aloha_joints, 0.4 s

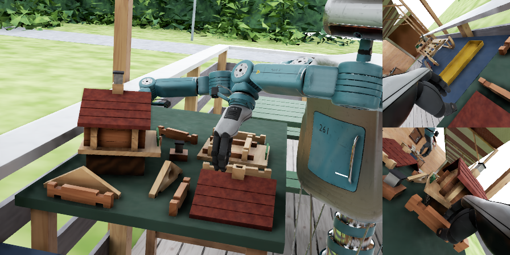R joints 70 57 -52 29 135 -79 -93, 569 -508 51, 27 32 -91, 59 69 42, 15, tips 16 30 124, 21 60 125, 4 60 125. L joints 112 8 -99 89 71 -102 119, 549 45 145, 0 0 -100, -75 -67 0, 28, tips 15 -25 125, 21 -68 125, 4 -68 125. Torso joints 251. Base. Camera 1084 880 497, -45 -85 -27, -89 45 8
[1.963, 0.139, -1.736, 1.545, 1.232, -1.772, 2.084, 0.29, 0.015, -0.025, 0.125, 0.021, -0.068, 0.125, 0.004, -0.068, 0.125, 1.219, 1.001, -0.908, 0.507, 2.350, -1.378, -1.628, 0.15, 0.016, 0.030, 0.124, 0.021, 0.060, 0.125, 0.004, 0.060, 0.125, 0.251, 0.000, 0.000, 0.000]

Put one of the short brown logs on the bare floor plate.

[1.963, 0.139, -1.736, 1.544, 1.231, -1.771, 2.083, 0.29, 0.015, -0.026, 0.125, 0.021, -0.068, 0.125, 0.004, -0.068, 0.125, 1.152, 1.200, -0.850, 0.754, 2.394, -1.381, -1.516, 0.00, 0.017, 0.041, 0.121, 0.021, 0.053, 0.123, 0.004, 0.058, 0.124, 0.251, 0.000, 0.000, 0.000]
